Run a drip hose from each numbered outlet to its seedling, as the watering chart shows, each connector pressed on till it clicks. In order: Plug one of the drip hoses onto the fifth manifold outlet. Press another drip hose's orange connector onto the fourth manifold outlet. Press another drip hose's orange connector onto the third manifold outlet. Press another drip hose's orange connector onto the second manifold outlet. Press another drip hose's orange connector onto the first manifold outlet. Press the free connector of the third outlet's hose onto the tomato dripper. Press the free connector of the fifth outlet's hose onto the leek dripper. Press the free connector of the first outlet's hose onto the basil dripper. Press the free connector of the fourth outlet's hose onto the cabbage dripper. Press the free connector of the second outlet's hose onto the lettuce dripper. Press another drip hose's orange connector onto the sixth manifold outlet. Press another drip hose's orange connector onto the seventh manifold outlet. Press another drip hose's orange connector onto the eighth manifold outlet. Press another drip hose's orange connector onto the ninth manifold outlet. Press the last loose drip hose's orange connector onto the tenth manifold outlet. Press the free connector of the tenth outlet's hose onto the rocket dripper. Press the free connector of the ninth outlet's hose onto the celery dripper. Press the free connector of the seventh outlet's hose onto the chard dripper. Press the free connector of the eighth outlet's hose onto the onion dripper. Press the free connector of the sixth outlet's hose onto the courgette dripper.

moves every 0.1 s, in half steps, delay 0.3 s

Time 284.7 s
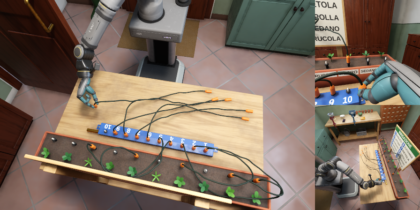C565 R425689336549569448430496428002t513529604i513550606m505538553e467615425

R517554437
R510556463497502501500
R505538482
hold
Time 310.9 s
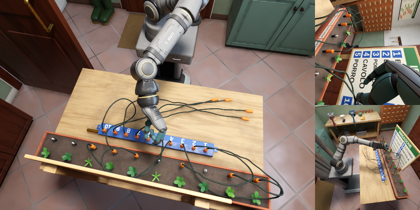C565 R491652289464579450568486428012t512522604i513556605m505537563e526612398

R614498563519514467500
R613498565519514467500
R610498565518514469500
R610498565518514469500
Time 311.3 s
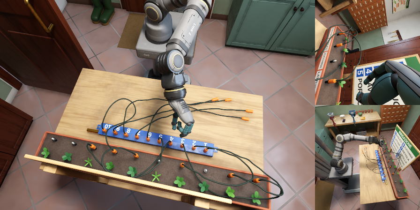C565 R513652297476589461558481421012t512522604i513556605m505537563e533611407

R610498565519514467500
R610502565519514467500
R609508565519514467500
R602526564520514465500
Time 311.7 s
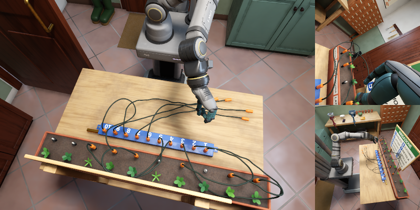C565 R533652308491596473547480414012t512522604i513556605m505537563e539610419

R593546564521516464500
R575572563521516464500
R557590565520514465500e511506539
R535604567519514467500
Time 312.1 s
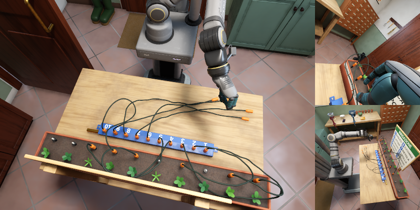C565 R553654320508598484536482409012t512522604i513556605m505537563e543611429

R521610569517512471500
R513612572517512471500e502502523
R508612572516512472500e511512519
R506612571515512474500e520524514
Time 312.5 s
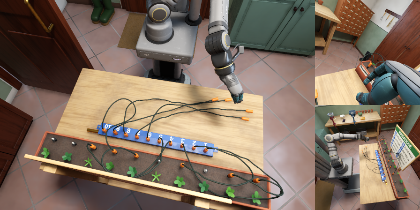C565 R565668332527596494524487404012t512522604i513556605m505537563e545611436

R507610566515512474500e529536510
R503608555514510478500e535548502
R500604543511510479500e537558494
R497598528508508484500e537564485
